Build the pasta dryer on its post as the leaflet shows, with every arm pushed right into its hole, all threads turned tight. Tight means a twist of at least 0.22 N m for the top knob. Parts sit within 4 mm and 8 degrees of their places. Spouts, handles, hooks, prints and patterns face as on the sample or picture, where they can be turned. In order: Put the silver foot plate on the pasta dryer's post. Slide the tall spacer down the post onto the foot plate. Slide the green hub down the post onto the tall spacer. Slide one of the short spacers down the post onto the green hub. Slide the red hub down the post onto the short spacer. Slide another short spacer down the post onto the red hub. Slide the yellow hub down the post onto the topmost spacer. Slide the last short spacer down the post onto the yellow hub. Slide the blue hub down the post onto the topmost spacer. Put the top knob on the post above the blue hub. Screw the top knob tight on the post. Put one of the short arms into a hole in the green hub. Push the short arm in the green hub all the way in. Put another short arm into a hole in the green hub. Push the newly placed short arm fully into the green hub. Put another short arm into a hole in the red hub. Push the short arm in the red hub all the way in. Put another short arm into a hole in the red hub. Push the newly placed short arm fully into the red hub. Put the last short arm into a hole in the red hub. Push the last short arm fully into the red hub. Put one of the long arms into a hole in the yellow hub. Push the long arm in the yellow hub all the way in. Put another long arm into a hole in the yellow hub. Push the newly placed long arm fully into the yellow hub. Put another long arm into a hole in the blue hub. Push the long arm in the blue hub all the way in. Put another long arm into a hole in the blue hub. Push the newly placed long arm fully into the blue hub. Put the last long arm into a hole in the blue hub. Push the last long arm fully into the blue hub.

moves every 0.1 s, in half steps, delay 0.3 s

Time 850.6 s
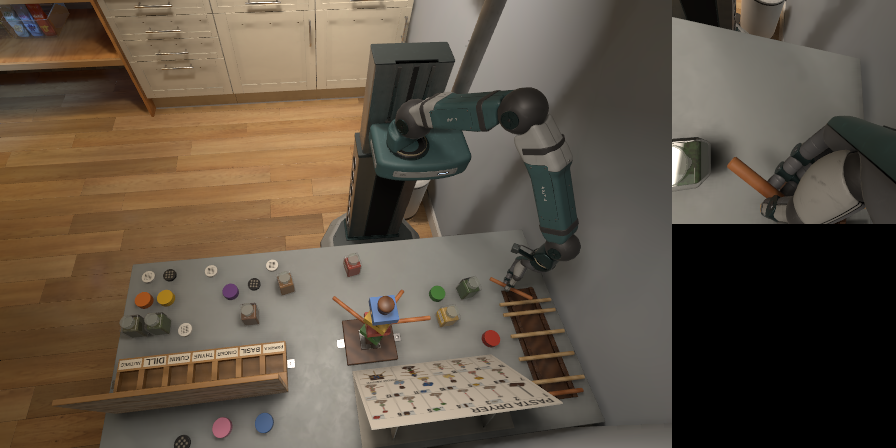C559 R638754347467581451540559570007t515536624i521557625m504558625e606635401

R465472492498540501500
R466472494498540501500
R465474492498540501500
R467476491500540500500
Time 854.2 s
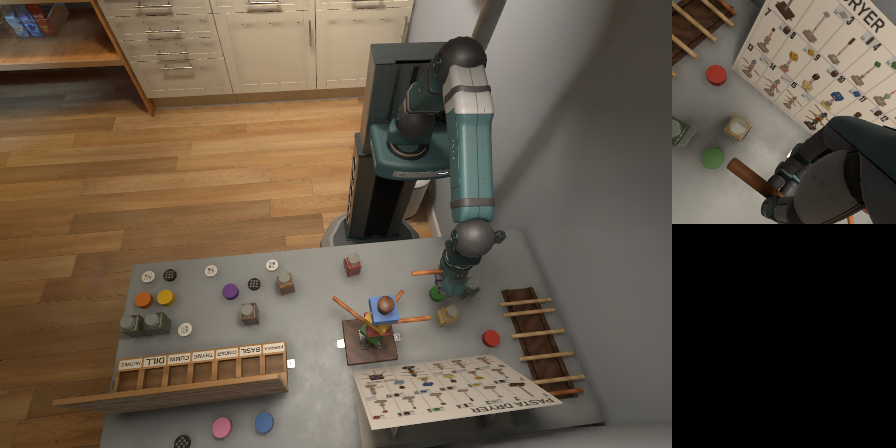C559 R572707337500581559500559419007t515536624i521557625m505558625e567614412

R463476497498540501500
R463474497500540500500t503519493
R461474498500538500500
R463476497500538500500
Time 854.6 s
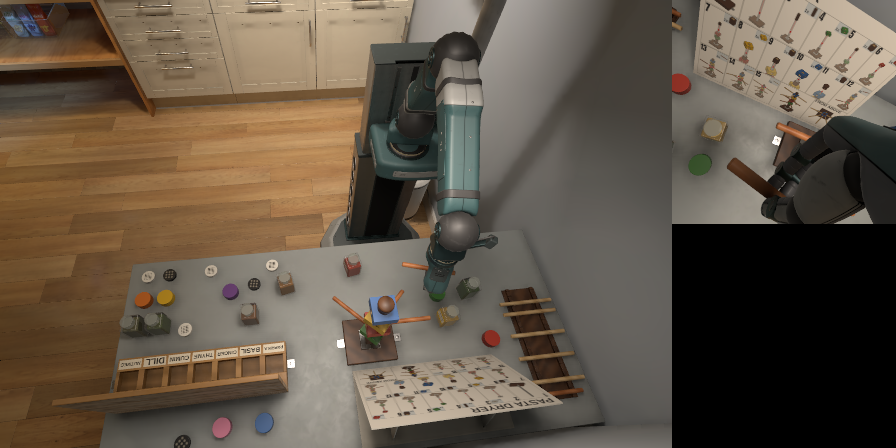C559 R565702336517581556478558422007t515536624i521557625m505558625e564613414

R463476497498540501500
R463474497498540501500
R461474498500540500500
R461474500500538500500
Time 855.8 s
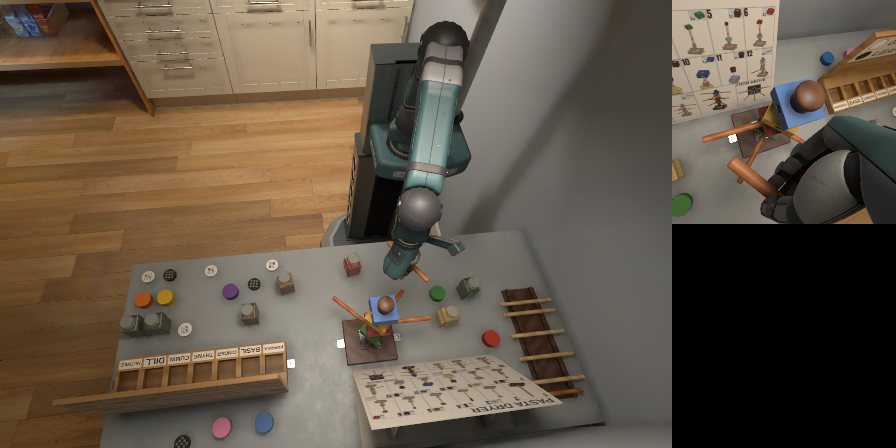C559 R549690334547582533436558449007t515536624i521557625m505558625e558611419

R461476500499538498500
R463478499499540498500
R465480498499540498500
R463486497497540499500
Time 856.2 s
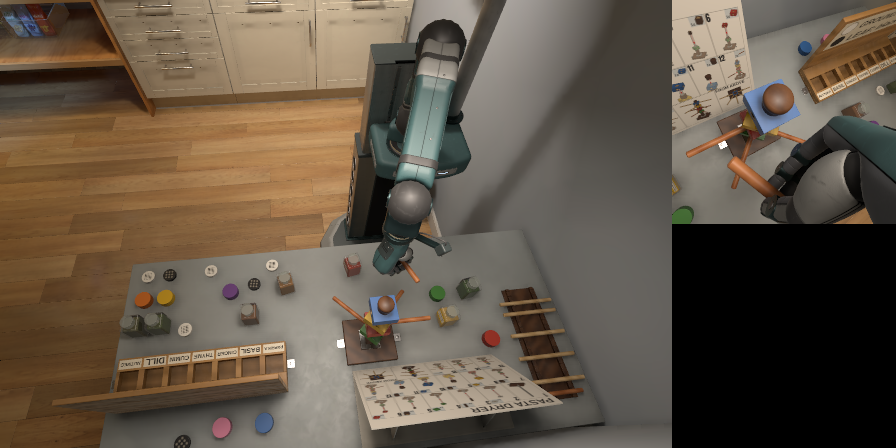C559 R543686334554581522427558464007t515536624i521557625m505558625e557611420

R464490497497540499500
R464496497499540498500
R466502496499538498500
R466510494497538499500
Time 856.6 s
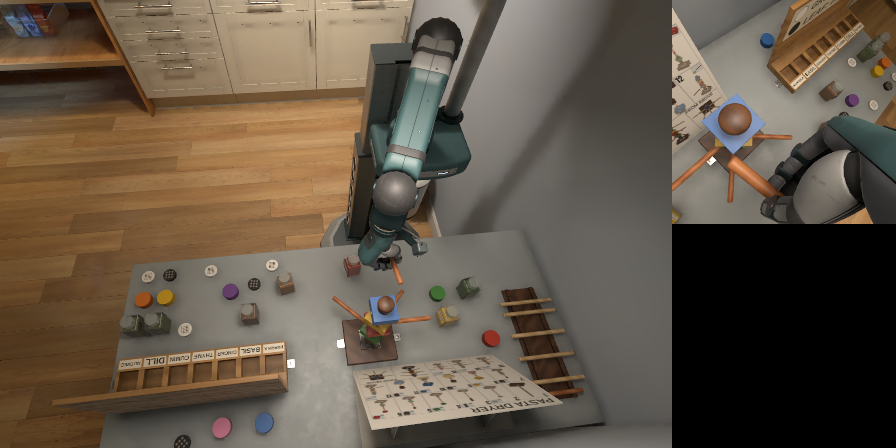C559 R536683332558581505420558485007t515536624i521557625m505558625e555611421

R466516494497540499500
R468522495497540499500
R467528493497540499500
R469534493497540499500
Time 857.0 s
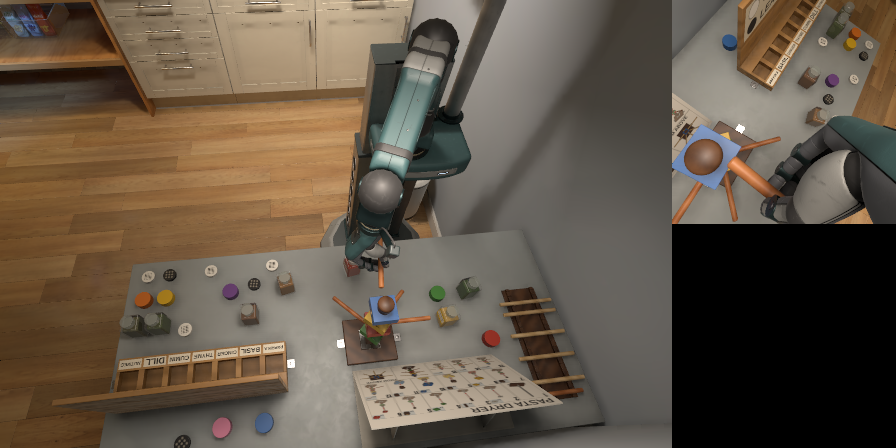C559 R529684331558581488420559507007t515536624i521557625m505558625e554611421

R469540491497538499500
R469544491499538498500
R469546491499540498500
R470546490497540499500
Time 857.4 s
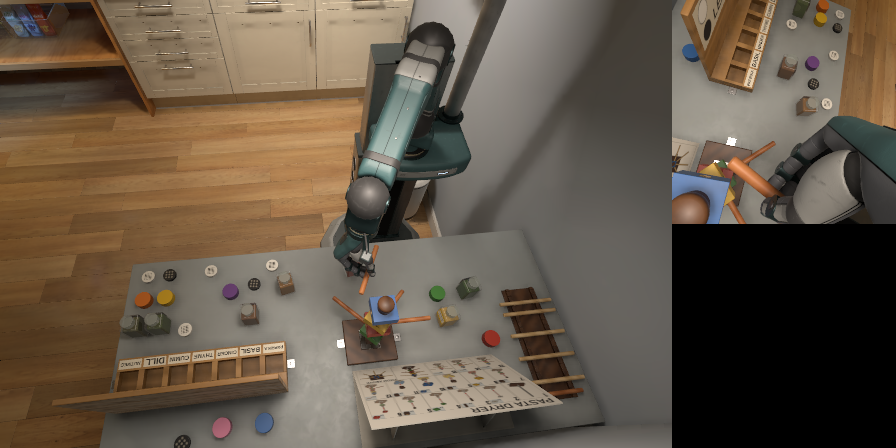C559 R522690329553580471425560529007t515536624i521557625m505558625e552612419

R470546490497540499500
R470544490497540499500
R470546490497540499500
R470548490497540499500
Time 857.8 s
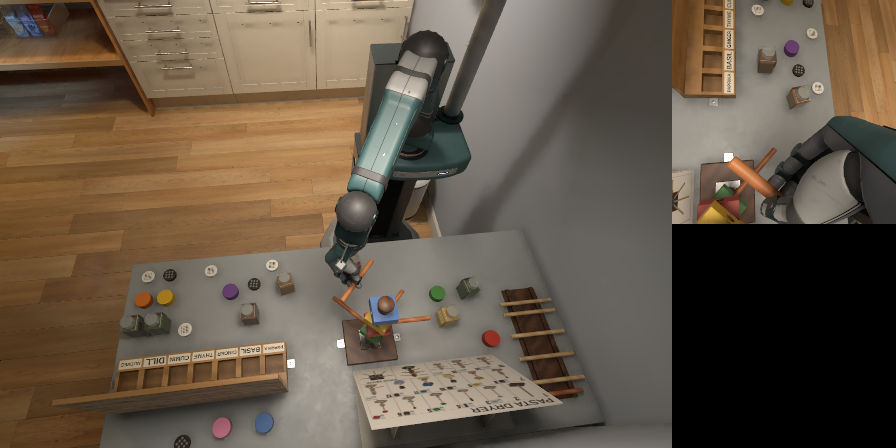C559 R515699326544578456437562547007t515536624i521557625m505558625e549614416

R472548487497540499500
R473548485496538500500
R474550482496538500500
R479552478497540497500
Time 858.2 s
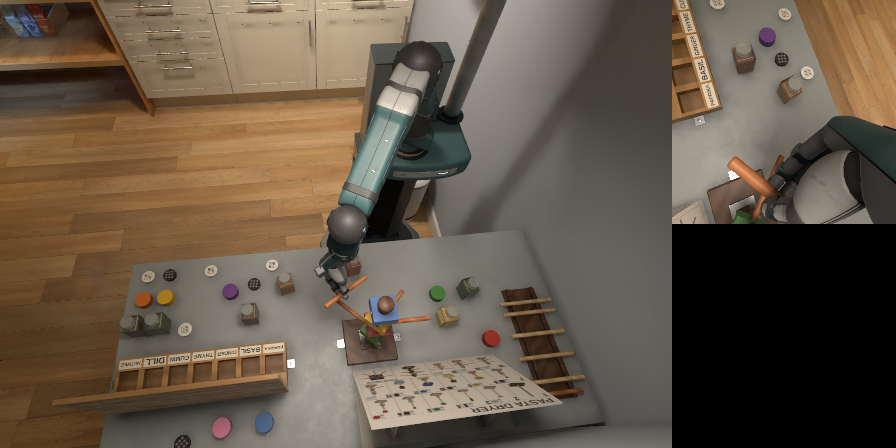C559 R510708324532577445452563561007t515536624i521557625m505558625e546617411

R483554472497540497500
R492556462497536497500
R502556456497534497500
R508546458497526499500
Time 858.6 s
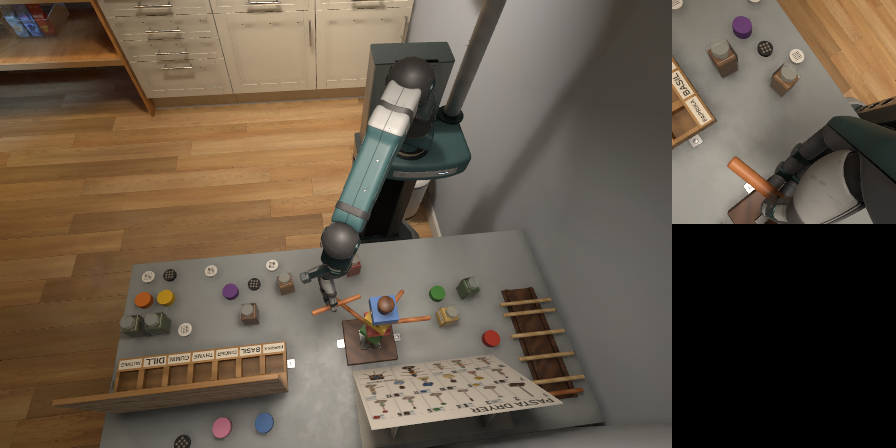C559 R503719319515575436474566571007t515536624i521557625m505558625e542622406

R507532469497518499500
R504516483
R502504495500504500500
hold
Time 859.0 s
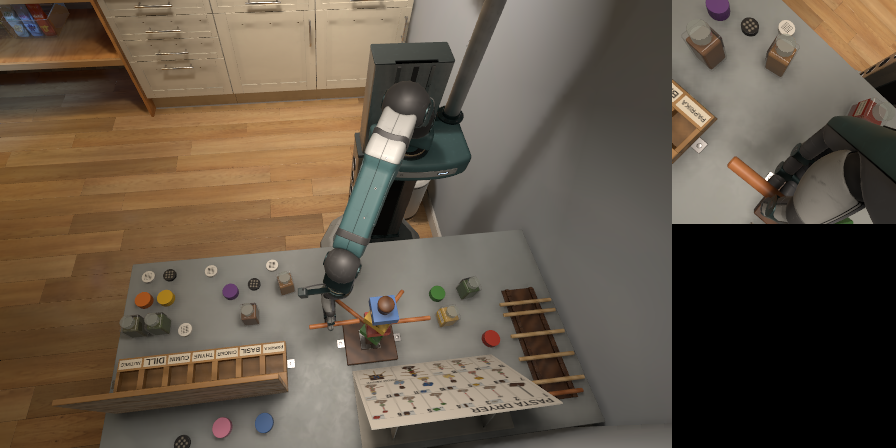C559 R503730310502574433490567573006t515536624i521557625m505558625e541629397

hold
R508498499506496498500
R517498500509496496500
R520498501507496497500
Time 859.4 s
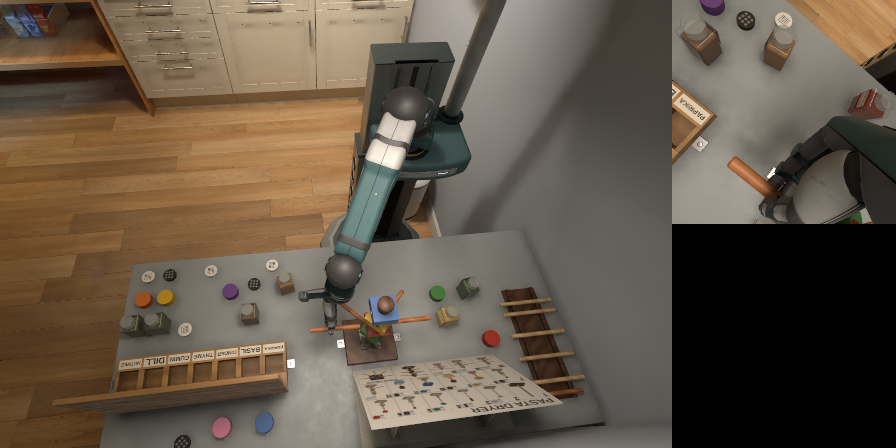C559 R503731309500574432493567574006t515536624i521557625m505558625e540631395

R518498502504498499500t501519493
R511498502
hold
hold
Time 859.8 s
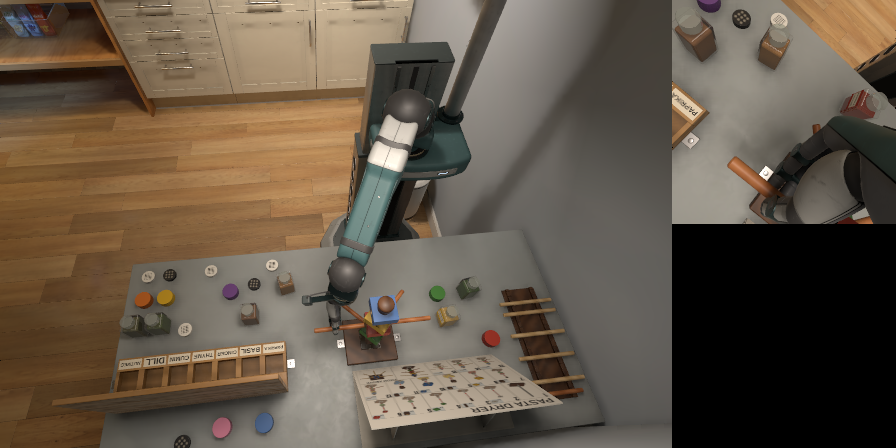C559 R507731309503577436492564576006t515536624i521557625m505558625e541632394

R507500502
R511500502
hold
hold
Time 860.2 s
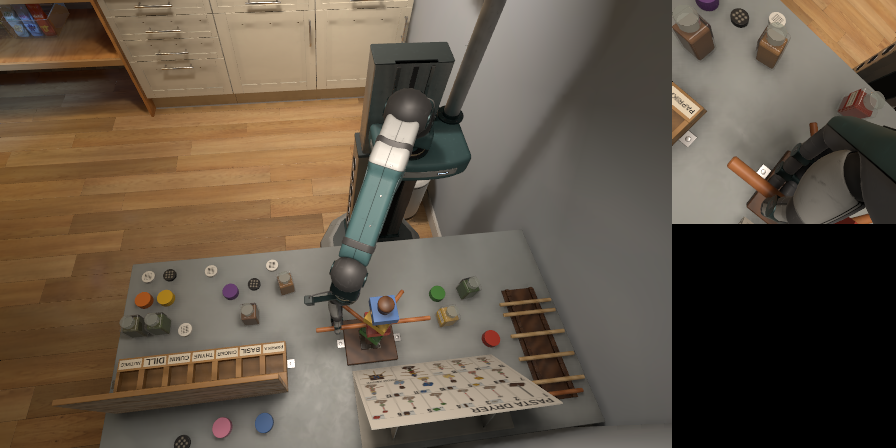C559 R507731309503577436493564577006t515536624i521557625m505558625e542632394

hold
R503500501t500510497i500494498m500496498
R500500500500502500500t501500500i500499500m500499500
Rt500498500i500502500m500502500
Rt500496500i500504500m500504500
R500500500t500495500i500507500m500506500
Rt499495500i500506500
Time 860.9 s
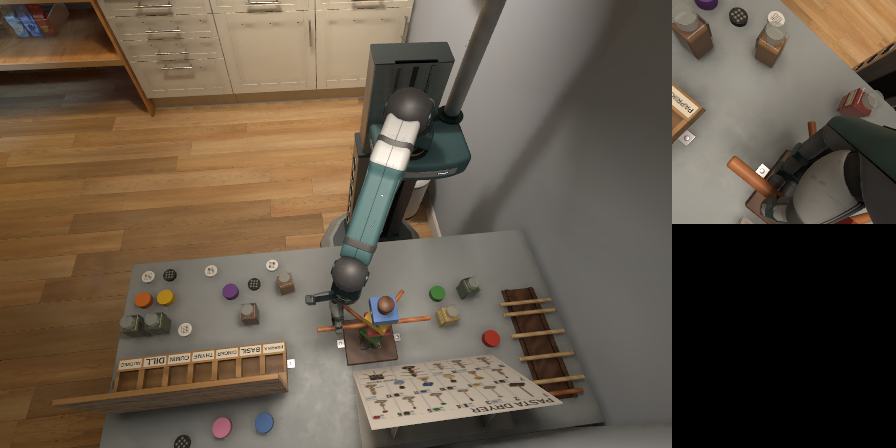C559 R508731309503577436493564577008t516535625i521557626m505558625e542631394

Rt499497500
Rt500499500i500501500m499501500
R497500499
R480498497502498499500
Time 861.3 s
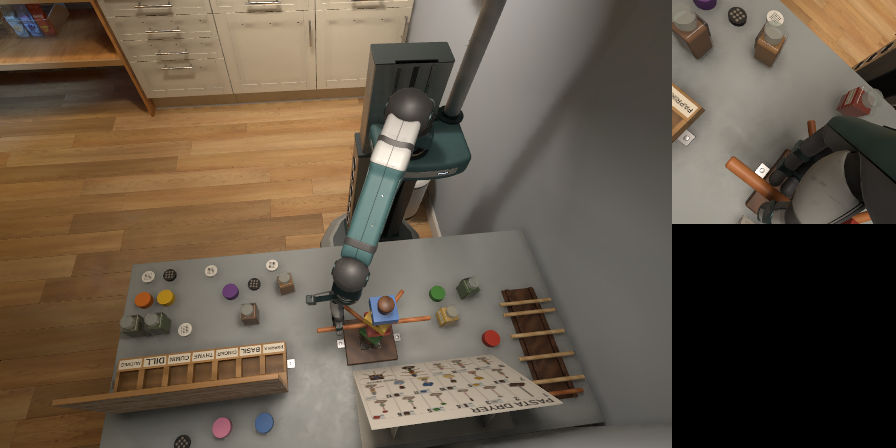C559 R508731309503577436493564577019t516530625i521564626m505564626e542631394

R459498494t500501500
R441496491504496499500
R432496490506496498500
R430494491506496498500
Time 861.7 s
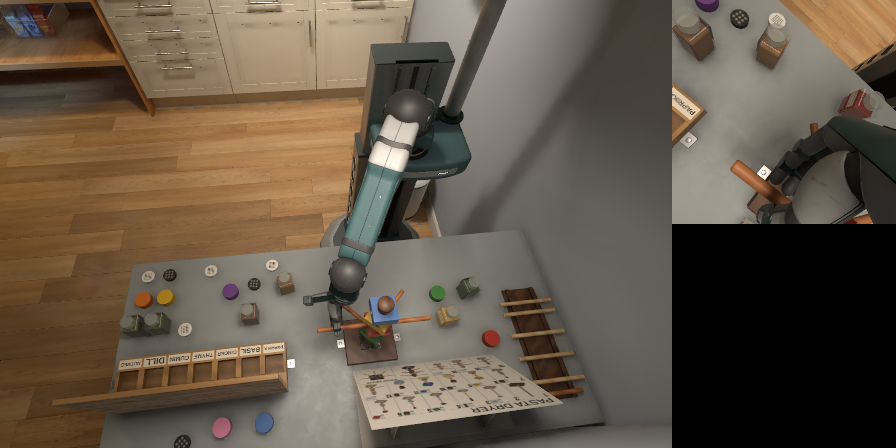C559 R506730309503577437493563577021t515529625i521565626m504565626e541632394

R436494488504496499500
R460490479
R487488471500498500500
R508490476
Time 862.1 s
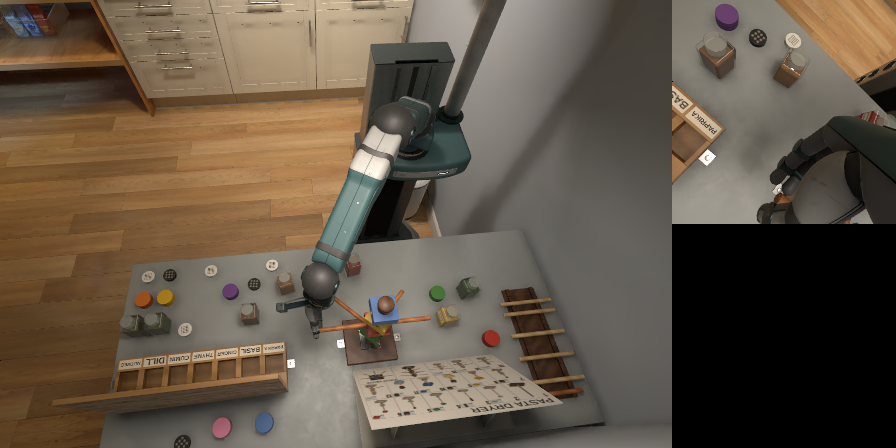C559 R492730307506580440491561579020t515529625i521565626m504565626e534639391

R516494485
R519496495
R520500501
R520502503
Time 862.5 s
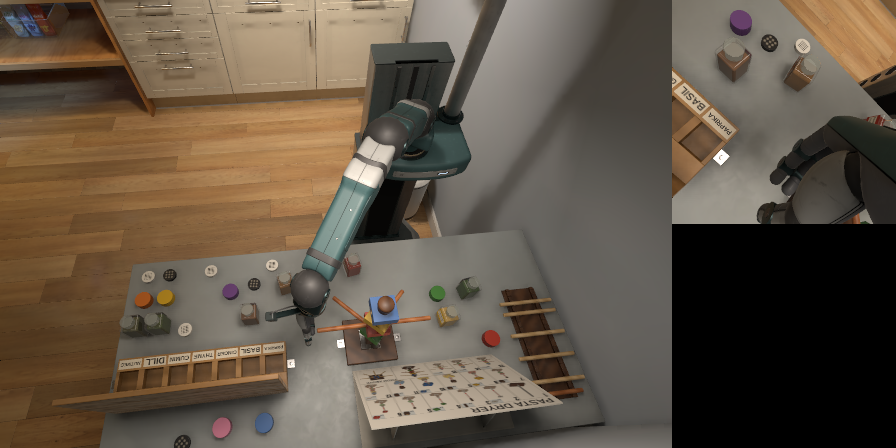C559 R490728302507580440491560579020t515530625i521565626m504565626e532645388

R525504503
R529502504
R532502505m499499500
R536500503
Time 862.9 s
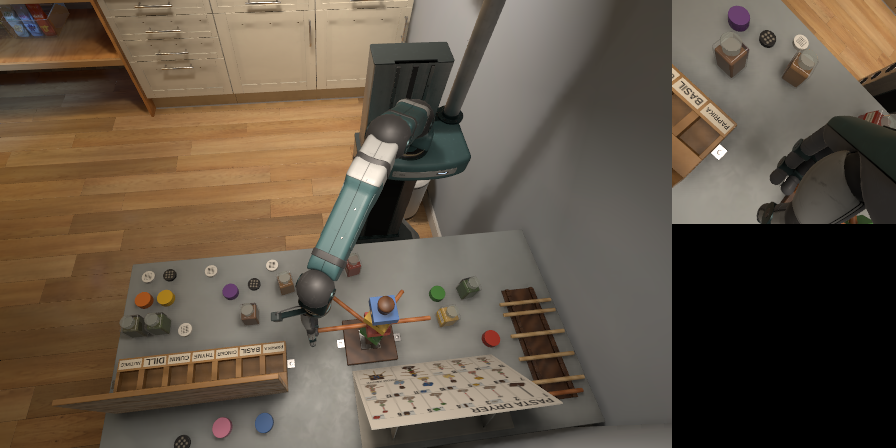C559 R492728302507579440491561579020t515530625i521565626m505565626e533643388

R537500503
R536502503m498499499
R538502505
R538502505m495498499
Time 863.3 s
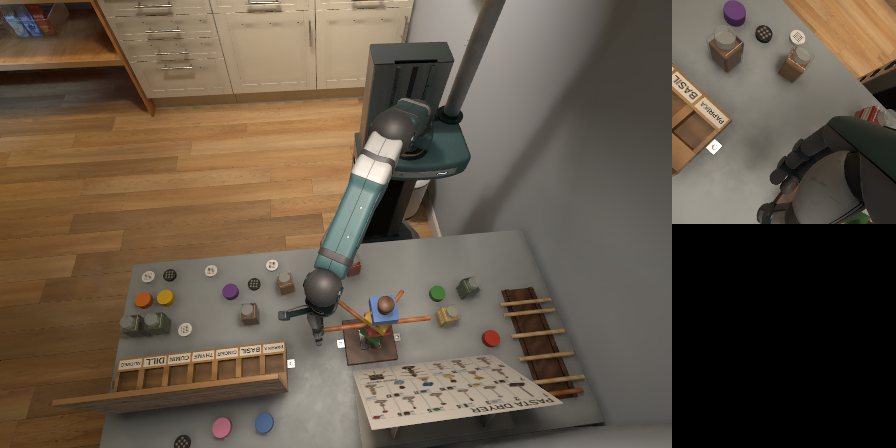C559 R496728303507579439490561579020t515530625i521565626m506565626e535641389

R538502505m494496498
Rm494494498
Rm493493497
Rm493492497
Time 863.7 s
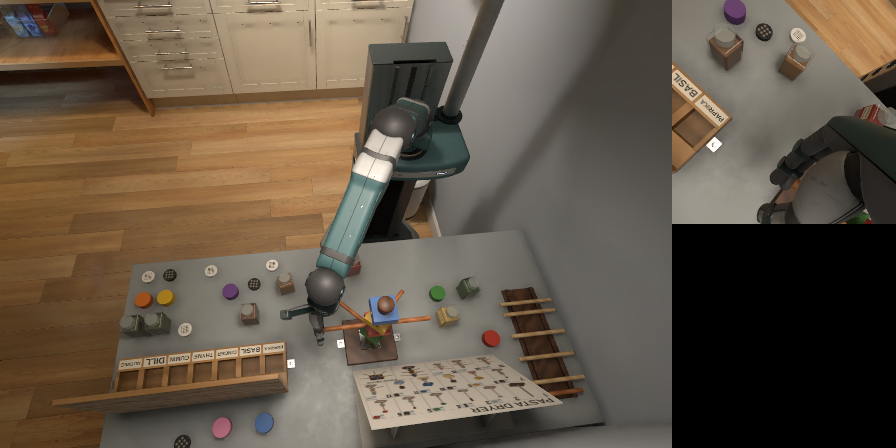C559 R497728303507579439490562578022t515530625i521565626m508568626e536639389

R528504506m493491497
R518506508m493490497
R509506507m494491497
R505506507m495493497
R503504503
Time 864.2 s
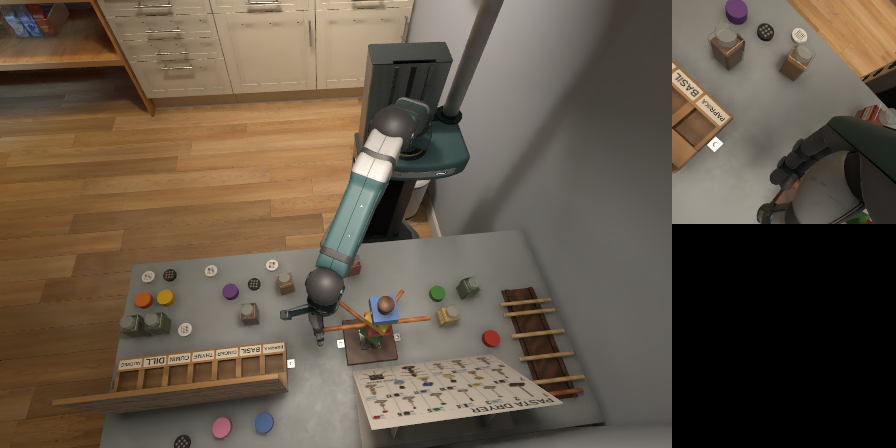C559 R496728303507578438489562578021t515529625i521565626m507567626e536639389

R503502503502504499500m497499499
R503502501502504499500m498501501
R500500500m498503502
R492496501502504499500m499504502
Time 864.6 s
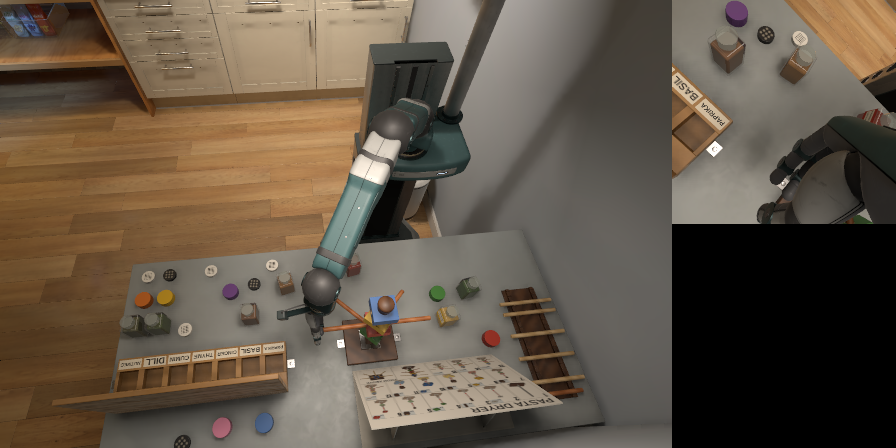C559 R495729303508579439489561579017t515529625i521565626m502558623e535641389

R484488504m499505502
R483472511m500504501
R487458516500502500500m502503501
R492456518500502500500m503501501
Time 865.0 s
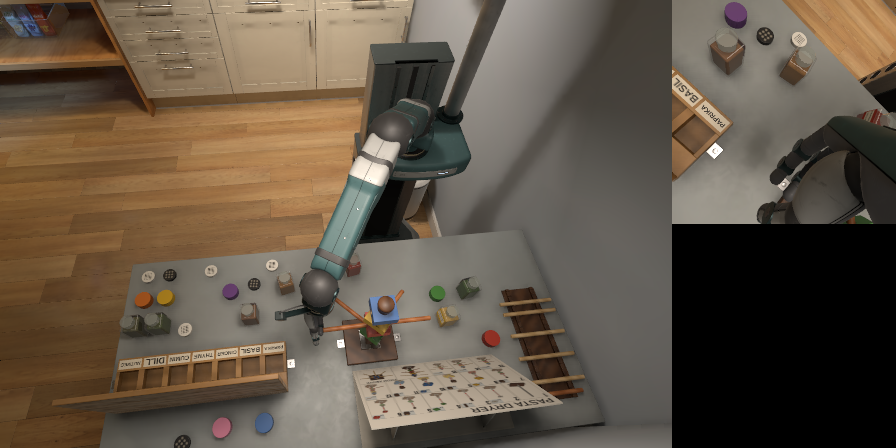C559 R494729303507580440491560579018t515530625i521565626m501560624e534642388

R496464512500502500500
R498480507m502500500
R501492502
R502498499
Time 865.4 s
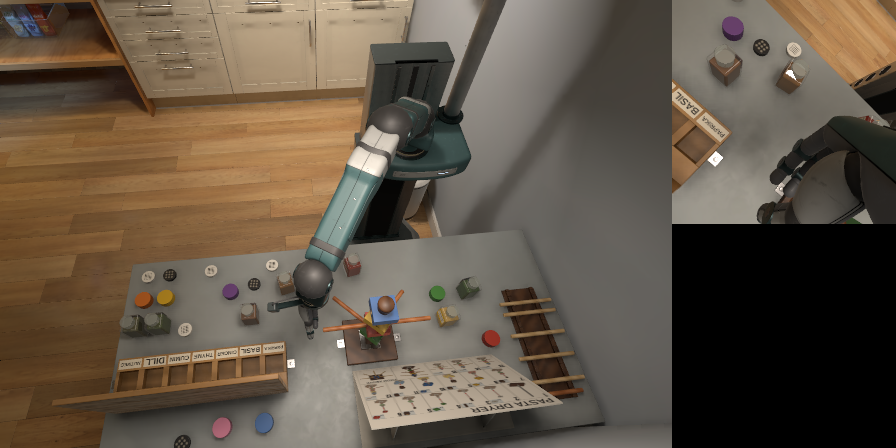C559 R491722306506580440492560579020t515530625i521565626m502564625e533639391

hold
hold
Rt500495501i500506501m500497497
Rt499483502i498519502m501485485
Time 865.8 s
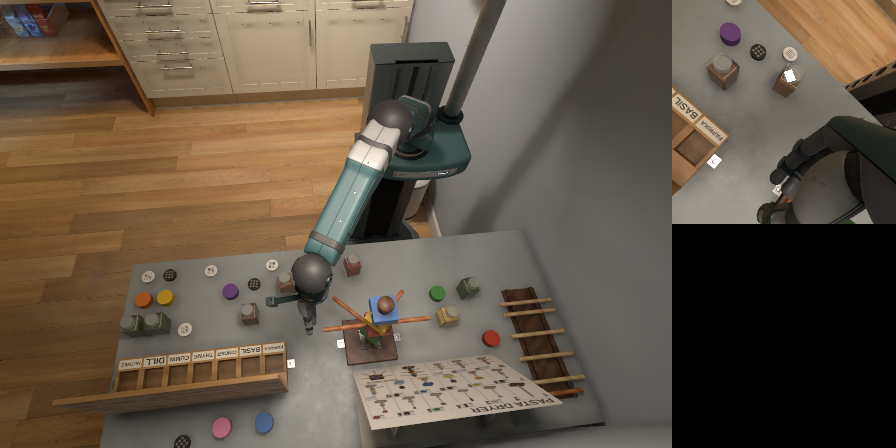C559 R490719307506580440492560579020t515530625i521565626m504564625e534638392

Rt500469501i496532500m501482469
Rt500466498i495533497m501484459
Rt501474496i496523496m501493468
Rm501500482
Rm501500492
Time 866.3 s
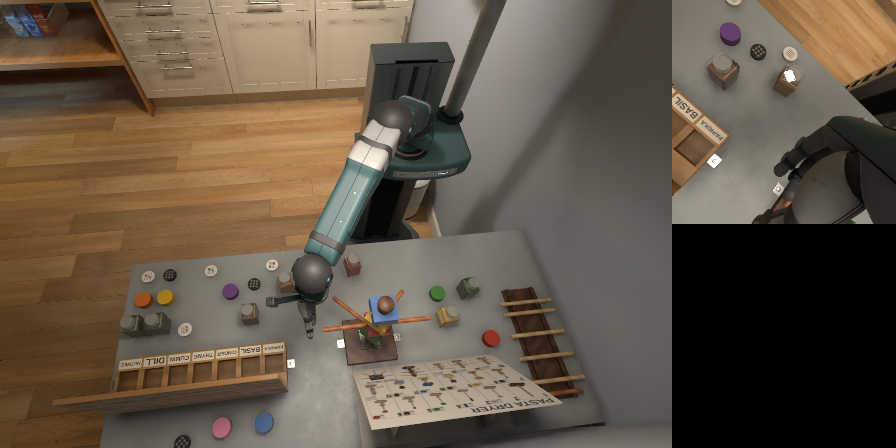C559 R490719307506580440492560579037t515514627i519583628m505550610e534638392

Rt500497499m500500496
R502500499500498500500t500509501i500495502
R513494495498492501500t500517502i500488502
R525486488496486501500
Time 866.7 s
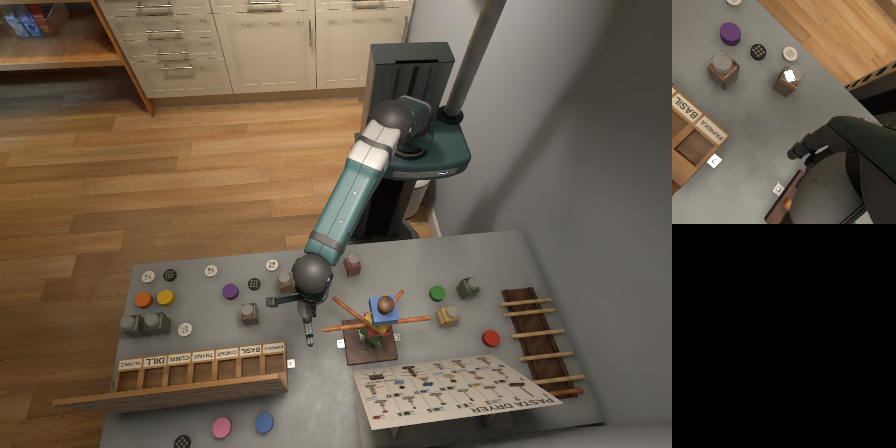C559 R490719307506580440492560579070t516490623i516606624m506544577e534638392

R540476482495478504500t499512500i499488500
R552472478493470505500t499510500i499490500
R558466473491466505500t500511500i500490500
R562464472491464505500t500512500i500489500
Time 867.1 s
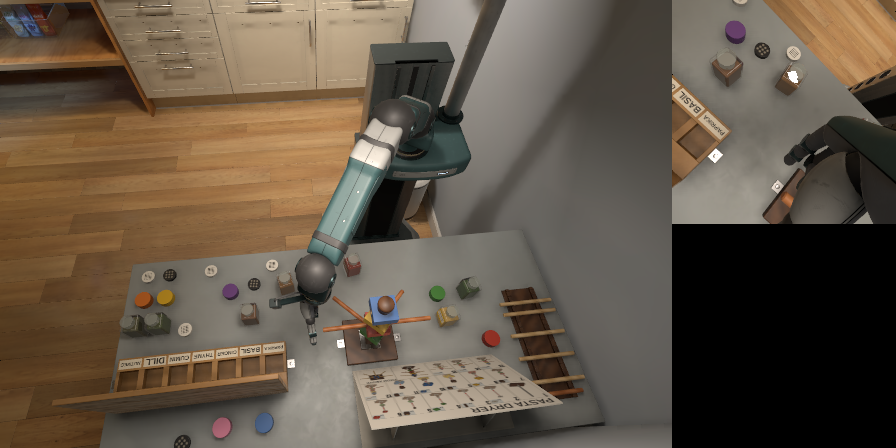C559 R493718306508579439488561578052t516502625i516595626m506543575e535637392

R564462471491464505500t500510500i500490500
R564464471491462505500t500508500i500489500
R565464469492462507500t500508500i500488500
R565464469492462507500t500510500i500487500
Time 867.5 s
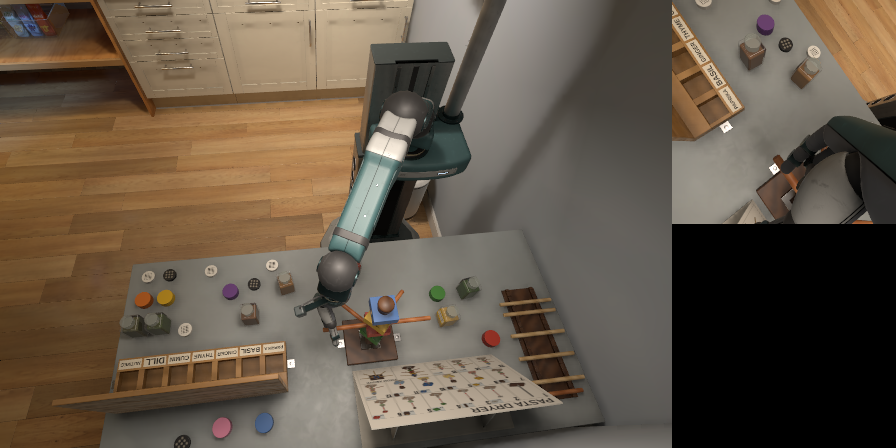C559 R505711301520576438469565570033t515515625i515583626m506543575e541632394

R565464469492464507500t500503499i500495499m500500499
R566464470492464507500t501510497i501489497m500500497
R568468472492464507500t500502499i500496499m500501500
R571472473492464507500t500508498i501491498m500500499
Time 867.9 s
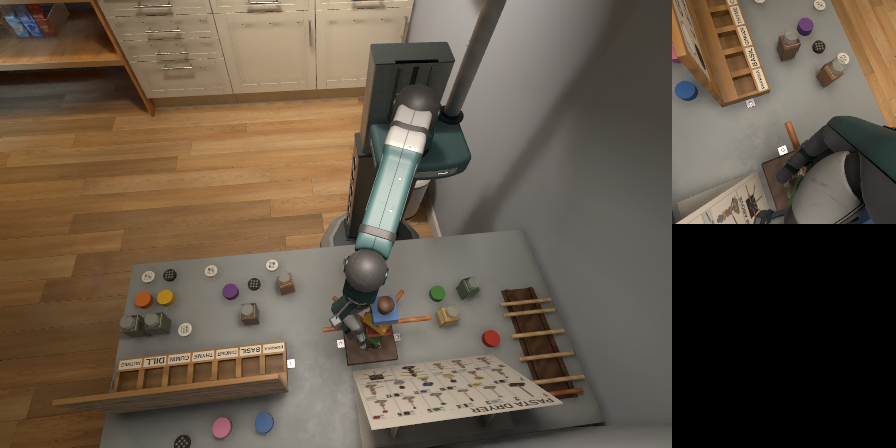C559 R518704294533574441449566555016t515525625i515569626m506543575e546629395

R574478474490464508500t501512497i502488497m500500497
R577484477490464508500t501515496i502486495
R580490480490464508500t500496502i499504502m500500502
R583496483490462508500t499490503i498511503
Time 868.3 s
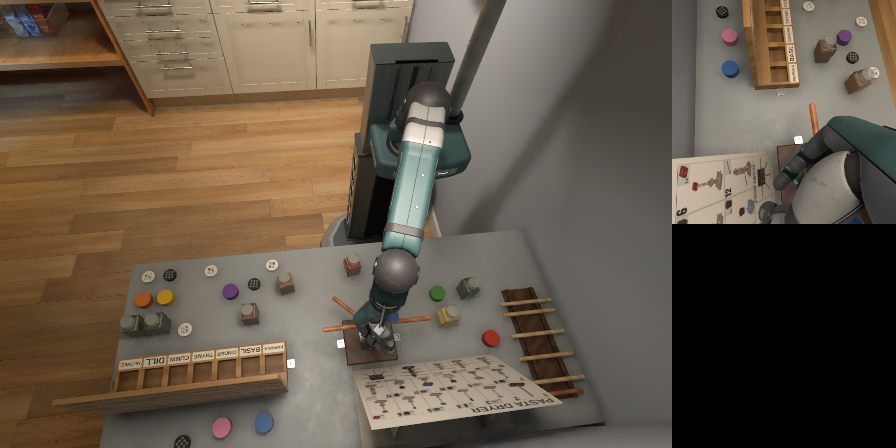C559 R533697289544573447434566536006t515531623i516561624m506544573e552628395

R587504486488464509500i498511503m500500502
R590512489488464509500m500500501
R593516490488464509500
R595520491488464509500
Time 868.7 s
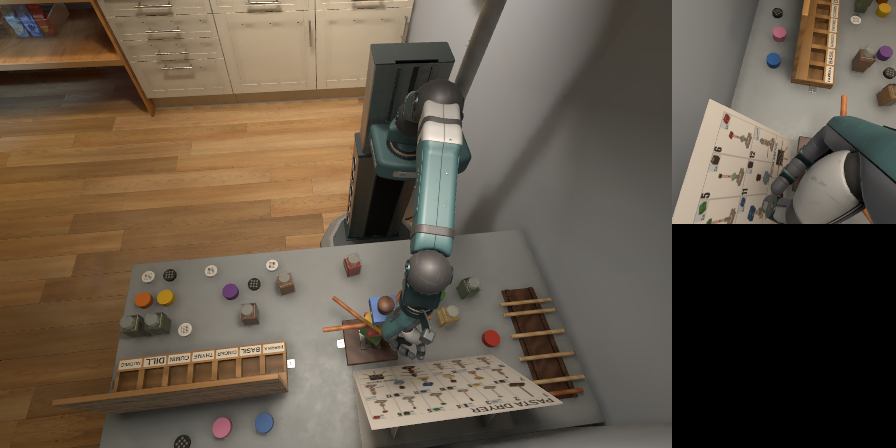C559 R549695285552572454424563513001t516535623i516558624m506543573e557626395

R598520492488466507500
R596520493486466508500
R596520493487464509500
R596522493487464509500
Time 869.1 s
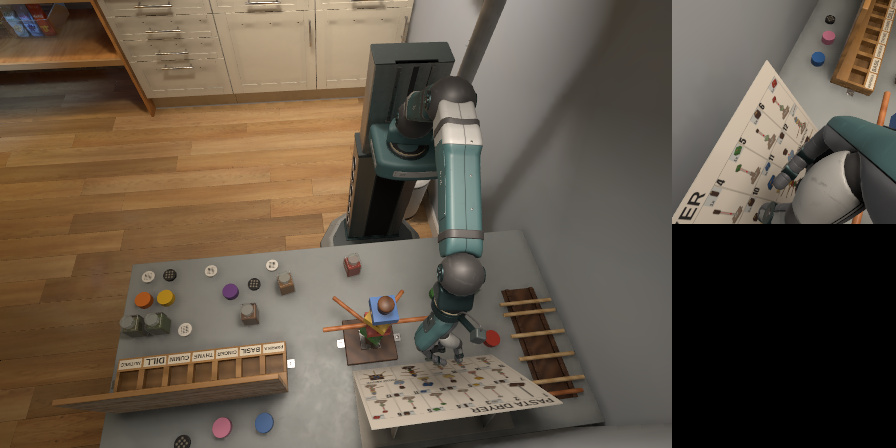C559 R567698283559572463420559487008t515530624i515563625m506543574e563625396

R598520492487466509500
R600520492486466508500
R600520492486466508500
R600520492486466508500
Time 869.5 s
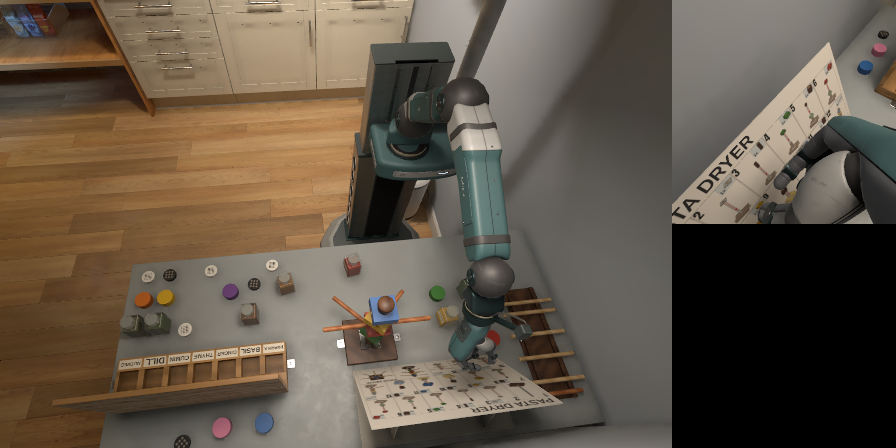C559 R587702282562573472423551462008t515530624i515563625m506543574e570626396

R600522494485466510500
R602520493484466508500
R602522493484466508500
R602522493482466509500
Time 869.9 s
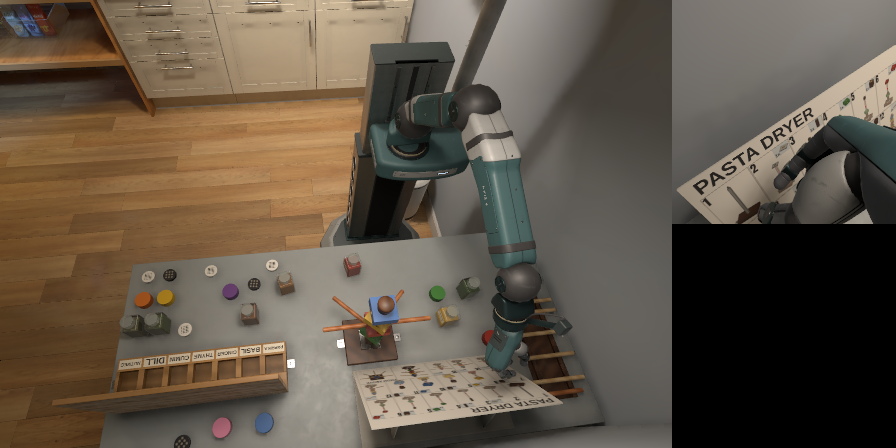C559 R607706280564575480432542440008t515530624i515563625m506543574e576629393

R598528492483466511500
R591536493485468510500
R584548489485468512500
R575558488486468514500
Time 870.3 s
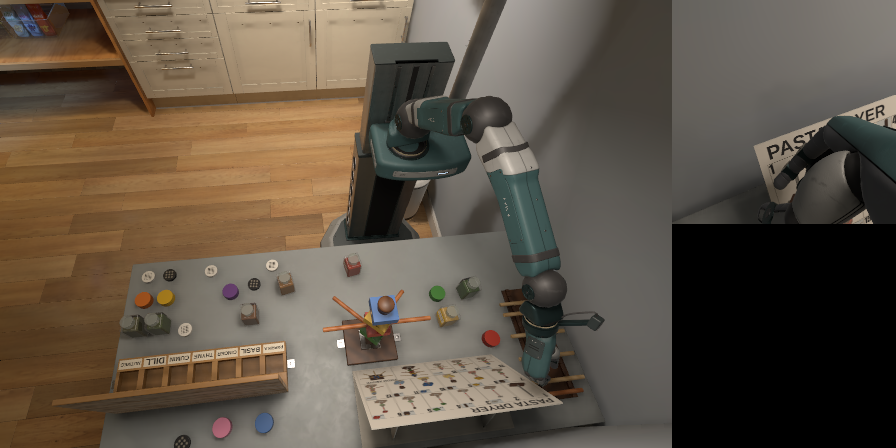C559 R628711279562577487447529420008t515530624i515563625m506543574e584634390

R563568486485468517500
R555576487488470518500
R544586485488470520500
R539592485488470520500
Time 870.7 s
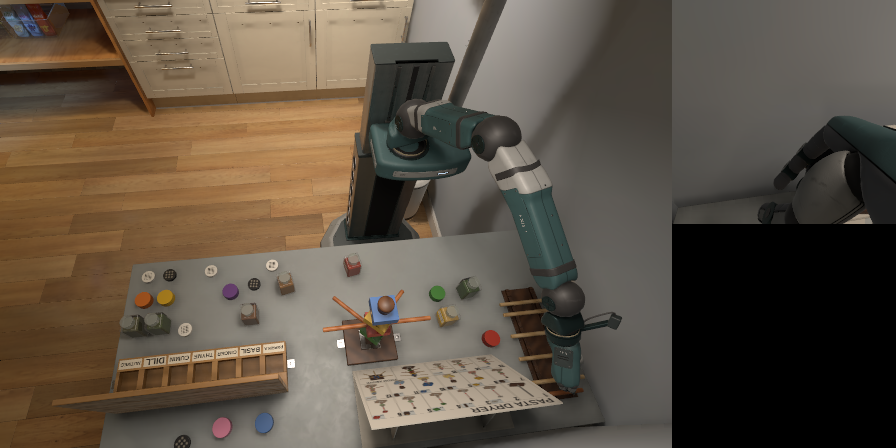C559 R644721277557582493465516408008t515530624i515563625m506543574e592643386

R535596484489470521500
R533594485489470521500
R531588486488472520500
R527580487489476517500
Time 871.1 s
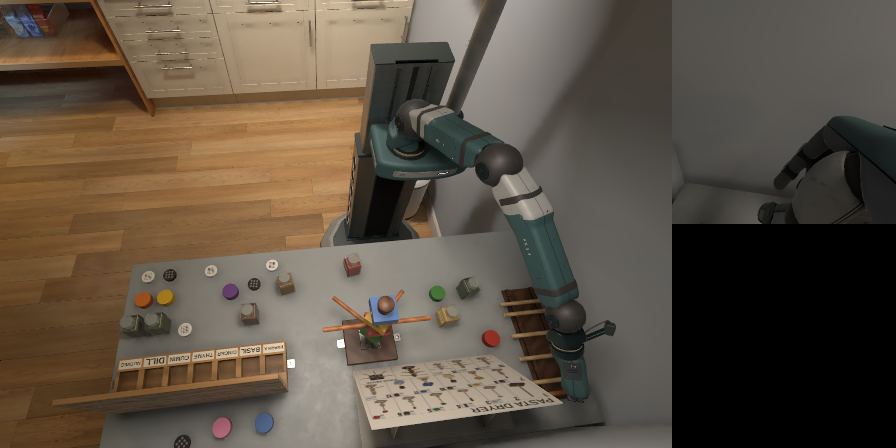C559 R653735275547588497482506402008t515530624i515563625m506543574e598658380

R522562491492482512500
R515544494495488508500
R507520497498494505500
hold
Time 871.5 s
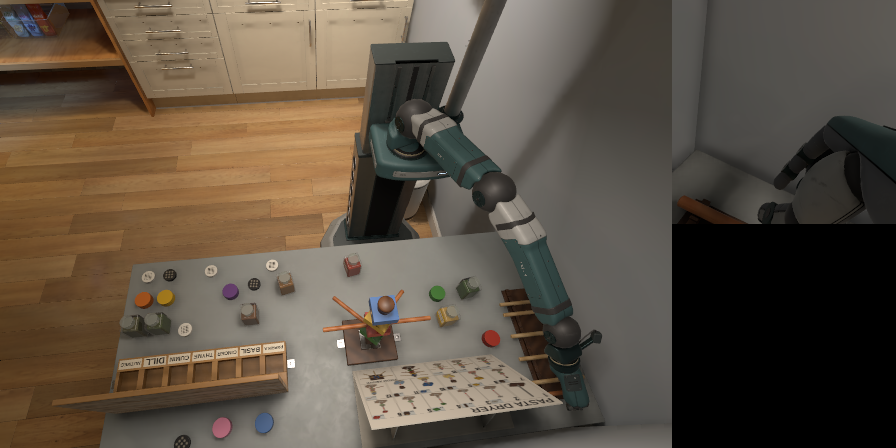C559 R660756271533594498505497400008t515530624i515563625m506543574e602678376

R500500500
hold
R502500499
R511506506500498500500
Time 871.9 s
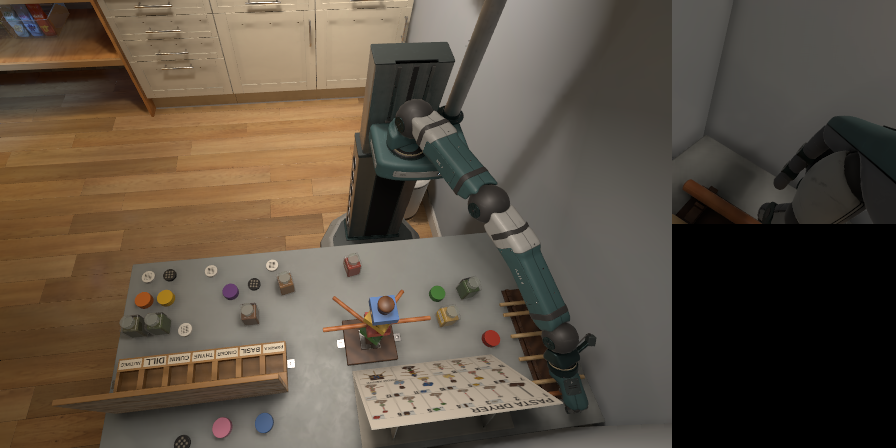C559 R662762271529596498511495401008t515530624i515563625m506543574e603688375

R520514514498496501500
R522522519
R519524516500496500500
R510526509500498500500
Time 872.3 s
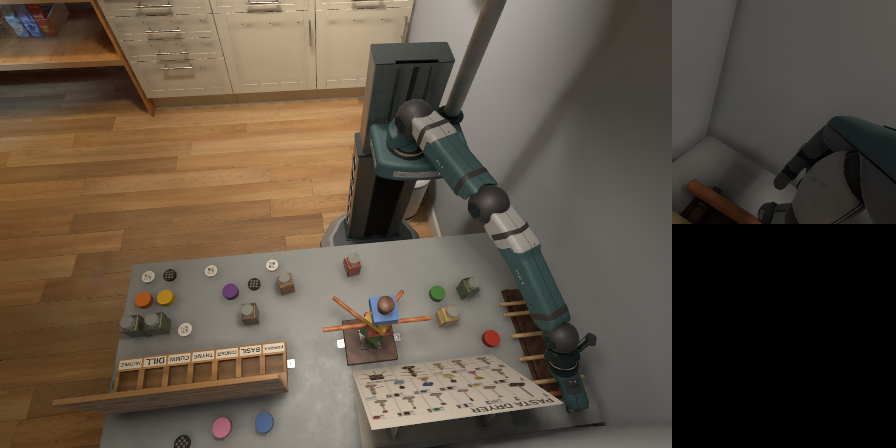C559 R663763271529596498511495401008t515530624i515563625m506543574e603688376

R503526503
R498526501
R496522500
R496514500
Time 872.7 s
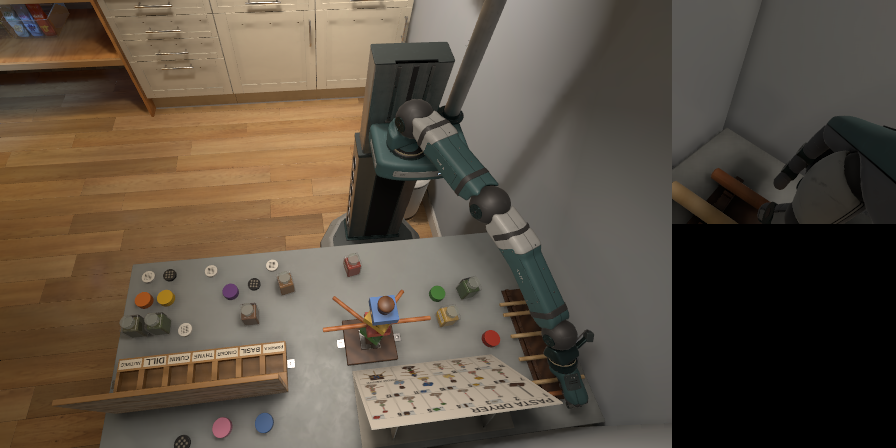C559 R666768274529596499514494401008t515530624i515563625m506543574e605690376

hold
hold
hold
Rt500505500i500496500
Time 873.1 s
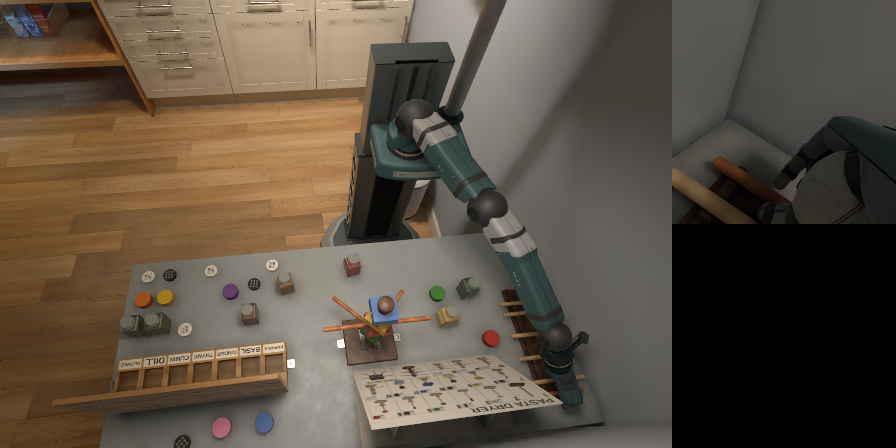C559 R666772274529596498514494401008t515530624i515563625m506543574e605694376

hold
hold
Rt500499500i501496500
Ri501496500
hold
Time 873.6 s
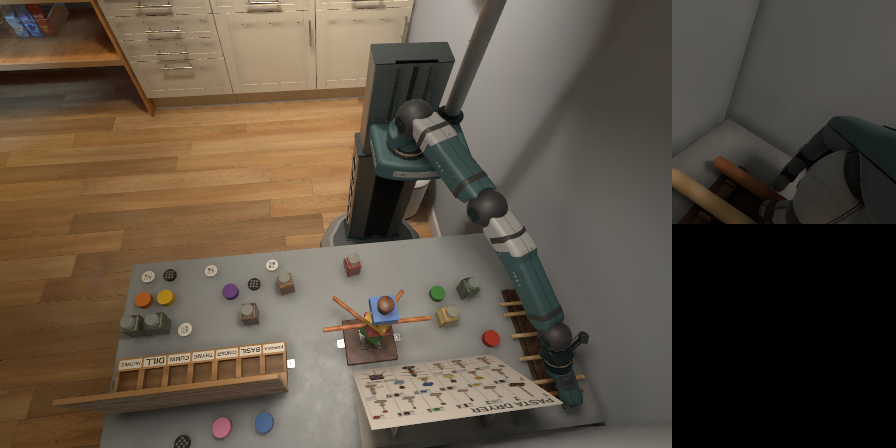C559 R666772274529596498514494401003t515533624i516560625m506543574e605694376

Ri500496500
Rt500503499i500498499
Rt501509498i501494498m500500498
Rt501514496i502490495m500500497
